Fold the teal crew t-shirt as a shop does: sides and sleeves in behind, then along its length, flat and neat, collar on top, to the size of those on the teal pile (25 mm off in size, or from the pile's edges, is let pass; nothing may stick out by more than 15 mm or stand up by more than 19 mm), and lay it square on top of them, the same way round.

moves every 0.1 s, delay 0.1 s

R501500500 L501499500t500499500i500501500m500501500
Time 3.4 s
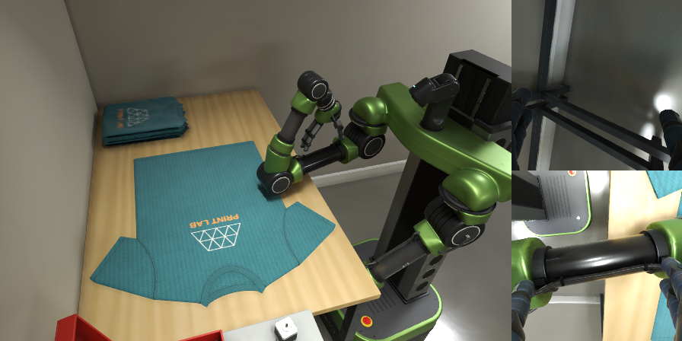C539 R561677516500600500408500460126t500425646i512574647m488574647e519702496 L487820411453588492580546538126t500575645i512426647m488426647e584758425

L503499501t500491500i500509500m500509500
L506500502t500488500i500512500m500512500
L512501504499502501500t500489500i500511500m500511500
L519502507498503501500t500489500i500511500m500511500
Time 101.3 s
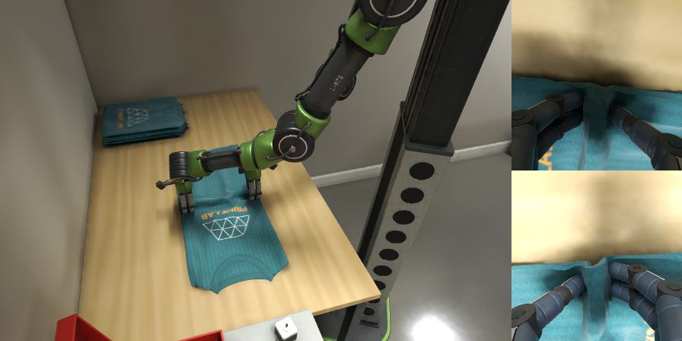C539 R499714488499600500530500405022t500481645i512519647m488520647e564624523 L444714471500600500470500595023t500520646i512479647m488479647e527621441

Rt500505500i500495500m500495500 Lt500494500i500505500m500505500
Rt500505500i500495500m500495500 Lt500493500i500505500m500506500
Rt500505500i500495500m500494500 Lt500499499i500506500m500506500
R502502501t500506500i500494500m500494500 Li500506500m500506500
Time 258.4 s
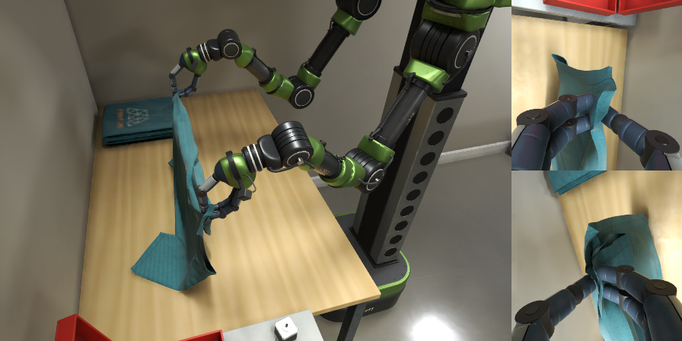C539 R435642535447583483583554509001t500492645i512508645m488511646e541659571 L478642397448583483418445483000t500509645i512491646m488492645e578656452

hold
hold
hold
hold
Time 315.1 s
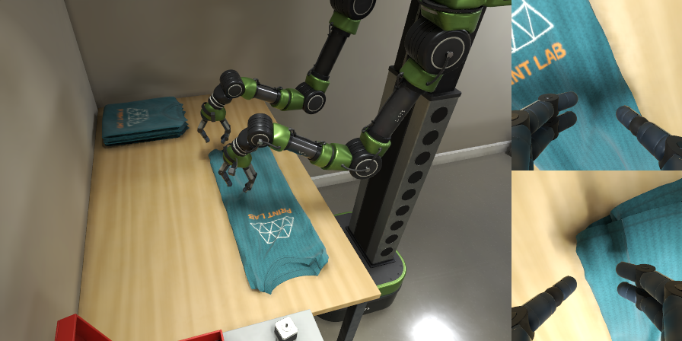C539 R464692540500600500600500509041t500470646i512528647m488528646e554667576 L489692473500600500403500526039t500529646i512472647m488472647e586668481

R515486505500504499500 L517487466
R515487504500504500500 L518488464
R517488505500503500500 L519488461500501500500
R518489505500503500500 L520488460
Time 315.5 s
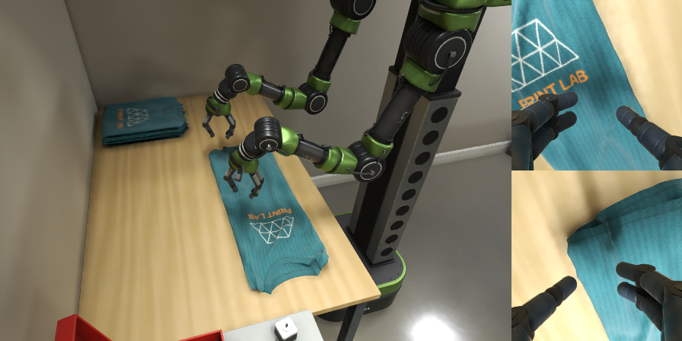C539 R468688541500600500600500504041t500470646i512528647m488528646e555668577 L494688462500600500404500526039t500529646i512472647m488472647e587668478

R518489506500503500500 L521489457
R519490506500503500500 L522490456499501500500
R518491506500503500500 L522491456
R518493506500503499500 L520492459
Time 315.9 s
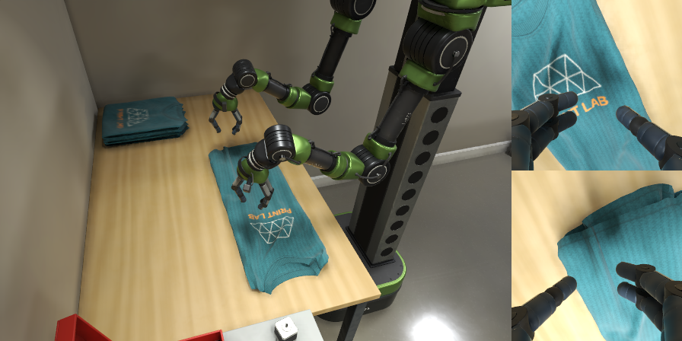C539 R474684543500600500600500501041t500470646i512528647m488528646e559669578 L501684447500600500404500528039t500529646i512472647m488472647e589668474

R516495505 L518494464
R513496504500502499500 L515495471500501499500
R509497503 L511497479
R507498502500501500500 L507498486
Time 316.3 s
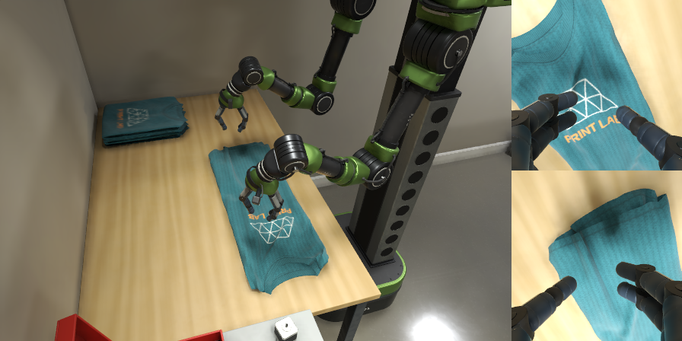C539 R480682544501600500600499498041t500470646i512528647m488528646e562670579 L508682433500600500404500529039t500529646i512472647m488472647e589668468

hold
L502499498
hold
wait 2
R499501500t500495500i500505500m500505500 L500501499500499500500t500505500i500495500m500495500
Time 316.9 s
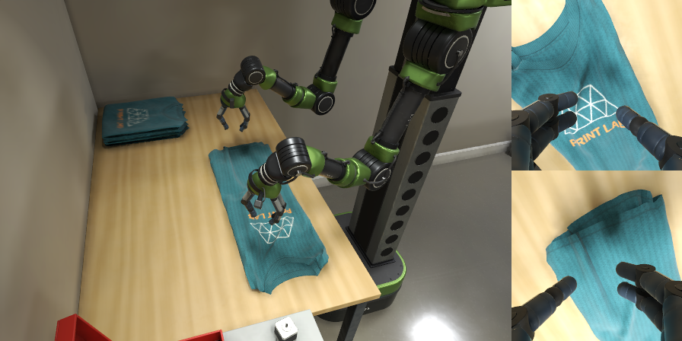C539 R481682545501600500600499498041t500470646i512528647m488528646e563670580 L509682431501600500404501529039t500529646i512472647m488472647e589668468

R497503500 L500502497500498500500
R493506499501499499500m500504500 L498505492500495499500
R489509498501498498500 L497508488500493498500t500502500
R485513497501497497500 L495513483500490498500
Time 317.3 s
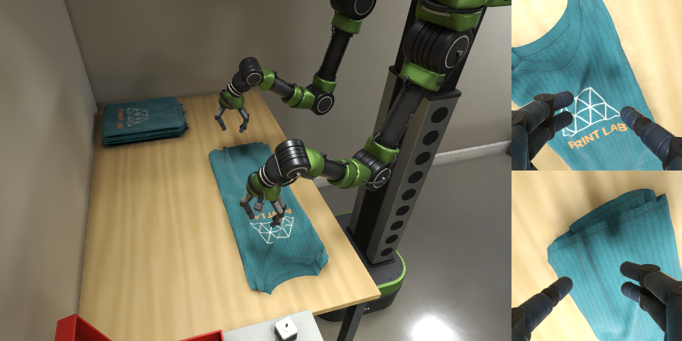C539 R478684544502600501600498499050t500466646i512533647m488533646e561670579 L508684429502600500403502524048t500534646i512468647m488468647e588667467

R481516496501497497500 L495516478500488497500
R478518496501496497500 L494518475500486497500
R477519496501496497500 L493518474500486496500
R476519495501496497500 L493519474501486496500
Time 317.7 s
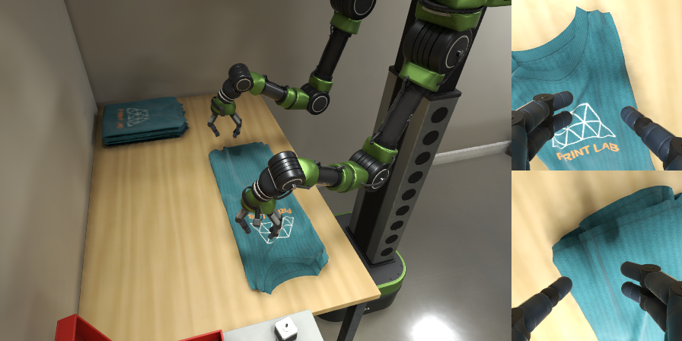C539 R472689543506600502600494502050t500466646i512533647m488533646e557669577 L506689422505600501401505511049t500534646i512467647m488467647e587666465

R477519495501496497500 L493518473500486496500
R477519495501496497500 L494518474500485497500
R478518495501496497500 L494517475500486497500
R481516497501497497500 L495515479500488497500
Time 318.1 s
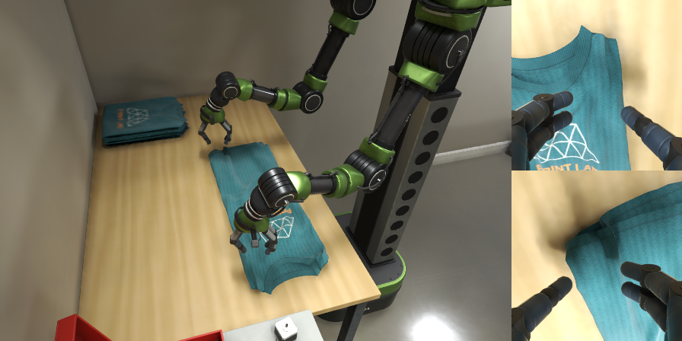C539 R463697541510599504599489507050t500466646i512533647m488533646e551666575 L503696412510599504401510493049t500534646i512467647m488467647e583664461

R485512497501497498500 L496512482500490498500
R489508498 L497509488499493499500
R494505499 L498505493499496499500
L500501497
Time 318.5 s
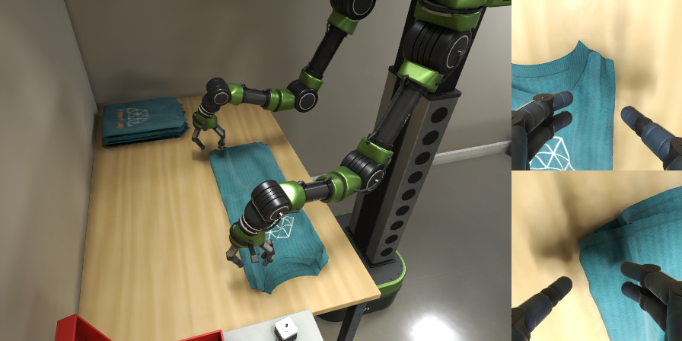C539 R458701539513599506599487510050t500466646i512533647m488533646e545664573 L502701406512599505403513481049t500534646i512467647m488467647e580662458

R499500501500500500500 L501500499500499500500
R500500501
hold
hold
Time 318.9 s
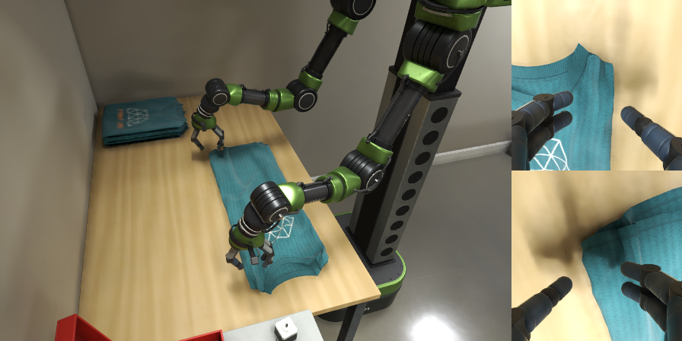C539 R457702539513599506599486510050t500466646i512533647m488533646e544663573 L502701405513599506403513480049t500534646i512467647m488467647e579661457

hold
hold
L500498502
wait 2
L501499501
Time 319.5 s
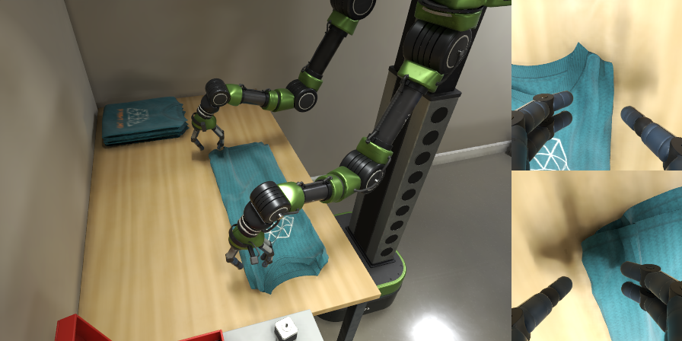C539 R457702539513599506599487510050t500466646i512533647m488533646e544663573 L501701405513599506403513480049t500534646i512467647m488467647e579661457

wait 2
R501501501 L501501501
R501503501 L501504500
R501508502 L501509499
R501512502 L501512499
R501515503 L500516499
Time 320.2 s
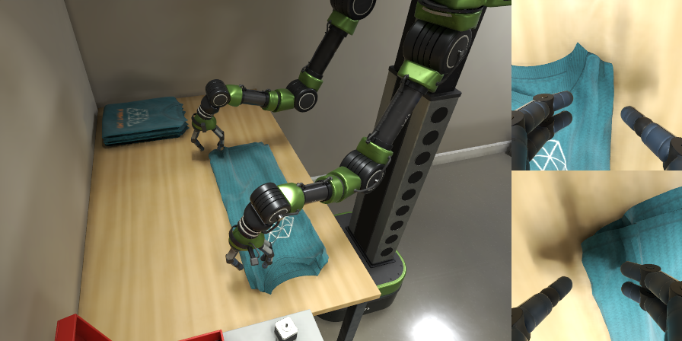C539 R457703539513599506599487510050t500466646i512533647m488533646e545663573 L501703405512599506403513480049t500534646i512467647m488467647e579661457

R501517503 L500517498
R501517503499499500500 L500517498
R501516502 L501515498
R501512502 L501512499
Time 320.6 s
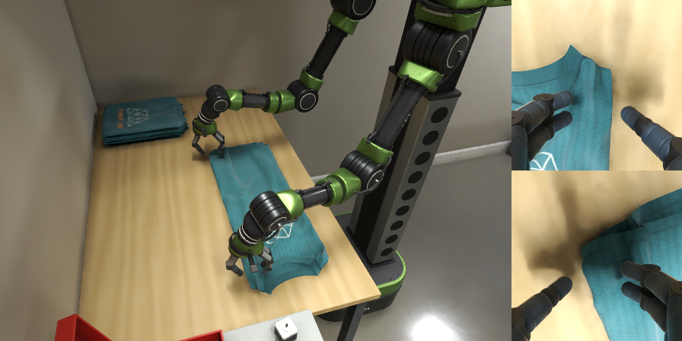C539 R457709540513599506599486510050t500466646i512533647m488533646e546664574 L501709404513599506403513480049t500534646i512467647m488467647e580661457

R501508502 L501508499
hold
hold
hold
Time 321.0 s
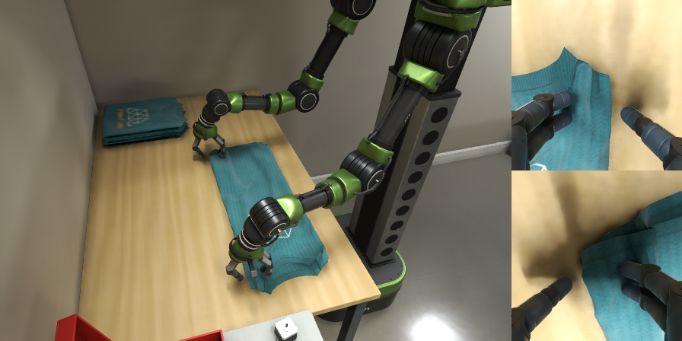C539 R457712540513599505598486511050t500466646i512533647m488533646e546664574 L501713404513599506403514480049t500534646i512467647m488467647e580661457

R501500501
R501501501 L501501501
L501502501
R501502500 L501503501
R501502500 L501503501
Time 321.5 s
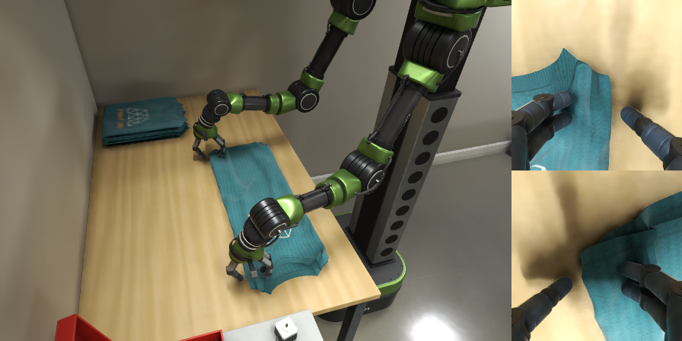C539 R458713541513599505598486511050t500466646i512533647m488533646e547664574 L501713404513599506403513480049t500534646i512467647m488467647e580662457

R501502501 L501503501
R501501501 L501503501
R501502501 L502504501
R501502501
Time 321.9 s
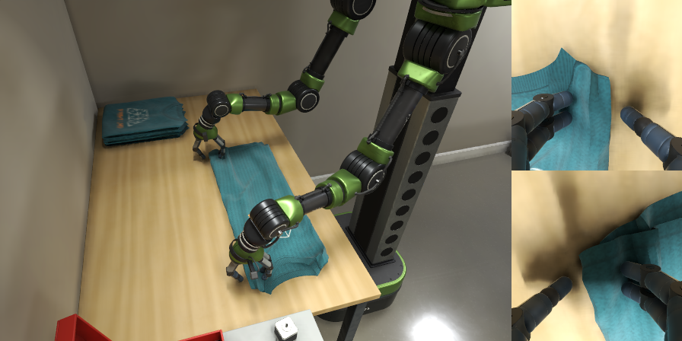C539 R458714541513599505598486511050t500466646i512533647m488533646e547665574 L501714404512599505403513480049t500533645i512467647m488467647e580662457

R501503501
R501503500 L502503501
R501503500 Lt500502501
hold
hold
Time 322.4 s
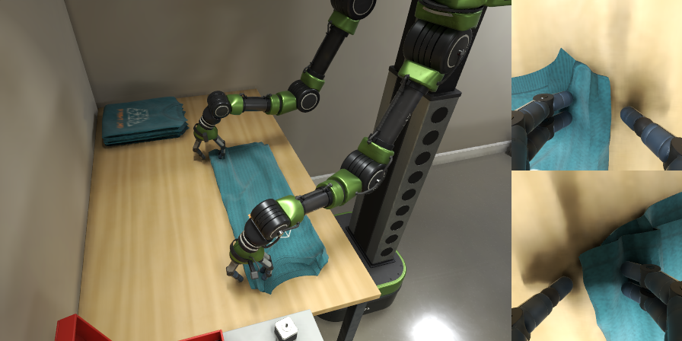C539 R458714541512599505599487511049t500466645i512533647m488533646e547665575 L501714404511599505403512480049t500534645i512467647m488467647e580662457

Rt500499500
Rt500505500i500495500m500495500 Lt500495500i500505500m500505500
hold
Ri500495500 Lt500495500i500506500m500505500
Rt500505500i500495500m500495500 L502502501t500495500i500506500m500506500
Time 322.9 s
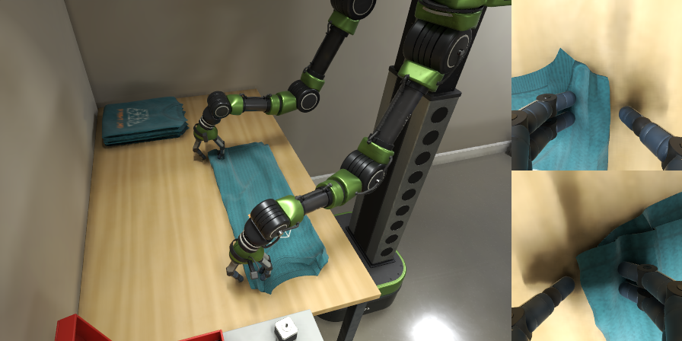C539 R457714541512599505599487511042t500469645i512529647m488529646e547665575 L501714404511599505403512480042t500531645i512472647m488472647e580662457

Rt500505500i500495500m500495500 Lt500495500i500506500m500506500
R503502501i500495500m500495500 Lt500495500i500506500m500506500
Rt500505500i500495500m500495500 Lt500495500i500506500m500506500
R502502501t500505500i500495500m500495500 Lt500495500i500506500m500506500
